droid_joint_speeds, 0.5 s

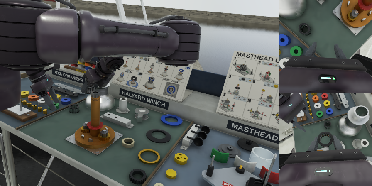R joints 88 39 -99 102 -40 7 -105, 507 28 166, 13 65 -75, 98 -18 1, 48. L joints 96 62 -120 123 -42 -12 -89, 432 155 82, 26 -33 -91, -79 -61 0, 61. Torso joints 805. Base. Camera -148 -561 501, 82 44 -37, 50 -86 8

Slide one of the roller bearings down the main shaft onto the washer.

[0.14, 0.76, 0.11, 0.61, -0.13, 0.25, -0.11, 0.67, 0.00, 0.00, 0.00, -0.01, 0.00, 0.00, 0.00, 0.45, 0.000, 0.000, 0.000, 0.000]
